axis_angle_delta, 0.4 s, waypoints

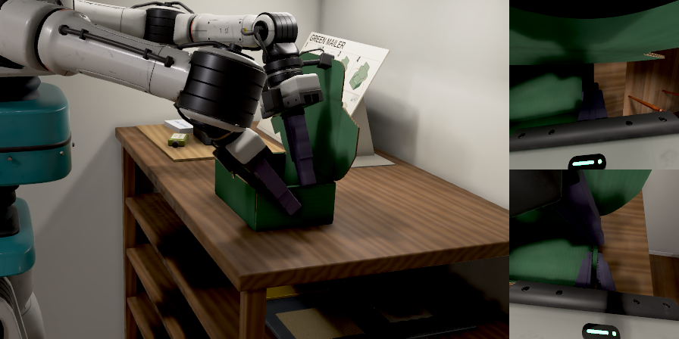R 480 -161 45, 64 1 -77, 0 -100 -1, 10. L 510 -160 88, 12 -37 -92, 16 -91 38, 0. Base. Camera 21 -1213 430, 34 90 -27, 94 -34 3

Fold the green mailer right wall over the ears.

right position: 0.2 -0.1 -0.4; rotation: 0.11 0.96 -0.25 0.7; gripper: 0.9
left position: 0.3 0.6 -3.2; rotation: 0.98 0.20 0.07 2.3
base: 0.0 0.0 0.0
